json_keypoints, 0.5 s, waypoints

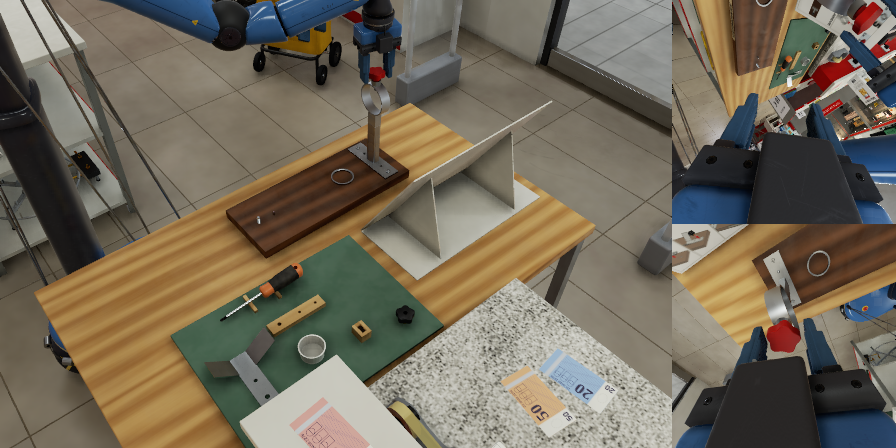R 689 -290 290, 1 1 -100, -100 -4 -1, 48. L 585 -146 340, -26 -73 -63, 35 -68 65, 62. Base. Camera 195 -1421 1073, 23 66 -72, 94 -34 -1
{"right": {"points": [687.8, -291.2, 409.8, 723.2, -288.3, 290.3, 655.5, -291.0, 289.4]}, "left": {"points": [616.4, -57.7, 415.8, 599.1, -173.5, 367.0, 570.7, -117.9, 314.0]}, "base": [0.0, 0.0, 0.000]}

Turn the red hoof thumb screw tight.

{"right": {"points": [689.7, -291.6, 410.1, 701.9, -258.2, 290.6, 676.9, -321.1, 289.6]}, "left": {"points": [616.7, -58.0, 415.9, 599.3, -173.7, 367.1, 570.9, -118.2, 314.1]}, "base": [-0.1, 0.0, 0.000]}
